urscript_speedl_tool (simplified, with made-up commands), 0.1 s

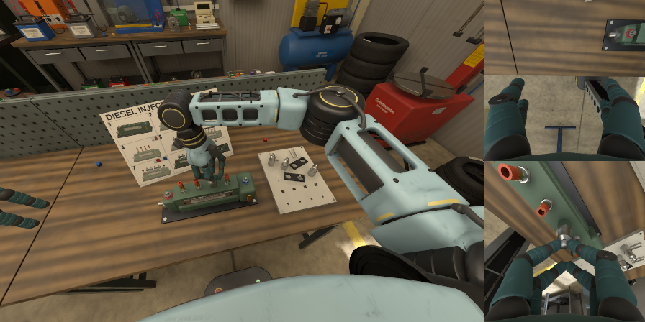R -84 416 276, 23 97 -10, 41 0 91, 5, tips 19 -11 130, 19 11 130, -19 7 128, -19 -3 128. L -444 290 94, 0 100 0, 98 0 22, 112, tips 19 66 131, 19 -66 131, -19 -66 131, -19 66 131. Base. Head -13 52. Camera 596, 0 78 62, 100 0 0

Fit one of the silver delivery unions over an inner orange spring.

right: speedl(in_tool([-0.002, -0.030, 0.002, 0.53, -0.01, 2.13]), a=5)
right: rq_move(255)
right: set_thumb([0.000, 0.000, 0.000])
right: set_index([0.000, 0.000, 0.000])
right: set_middle([0.000, 0.000, 0.000])
right: set_ring([0.000, 0.000, 0.000])
left: speedl(in_tool([0.000, 0.000, 0.000, 0.00, 0.00, 0.00]), a=5)
left: rq_move(0)
left: set_thumb([0.000, 0.000, 0.000])
left: set_index([0.000, 0.000, 0.000])
left: set_middle([0.000, 0.000, 0.000])
left: set_ring([0.000, 0.000, 0.000])
set_base([0.000, 0.000, 0.00])
set_head([0.00, 0.00])
